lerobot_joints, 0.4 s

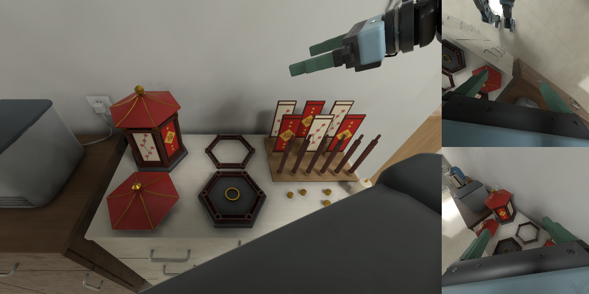R joints 32 134 -20 128 -2 19 -58, 411 -345 422, 73 46 -50, 53 -85 -1, 110. L joints 125 56 -75 132 -56 105 -97, 270 226 371, 0 0 -100, 0 100 0, 110. Torso joints 501. Base. Head -23 46. Camera 110 -31 577, 64 -27 -72, -39 -92 0
{"right_j1.pos": 31.7, "right_j2.pos": 134.0, "right_j3.pos": -20.3, "right_j4.pos": 128.2, "right_j5.pos": -1.5, "right_j6.pos": 18.6, "right_j7.pos": -58.1, "right_grip.pos": 100, "left_j1.pos": 124.6, "left_j2.pos": 56.2, "left_j3.pos": -74.7, "left_j4.pos": 132.5, "left_j5.pos": -56.2, "left_j6.pos": 105.4, "left_j7.pos": -97.1, "left_grip.pos": 100, "t1.pos": 501.1, "forward.pos": 0.0, "left.pos": 0.0, "turn_left.pos": 0.0, "pan.pos": -22.7, "tilt.pos": 45.7}

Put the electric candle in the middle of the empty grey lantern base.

{"right_j1.pos": 36.0, "right_j2.pos": 135.8, "right_j3.pos": -31.1, "right_j4.pos": 130.6, "right_j5.pos": -23.5, "right_j6.pos": 32.4, "right_j7.pos": -75.4, "right_grip.pos": 100, "left_j1.pos": 124.7, "left_j2.pos": 56.1, "left_j3.pos": -74.6, "left_j4.pos": 132.5, "left_j5.pos": -56.1, "left_j6.pos": 105.4, "left_j7.pos": -97.0, "left_grip.pos": 100, "t1.pos": 500.8, "forward.pos": -0.1, "left.pos": -0.1, "turn_left.pos": 0.0, "pan.pos": -22.6, "tilt.pos": 45.7}
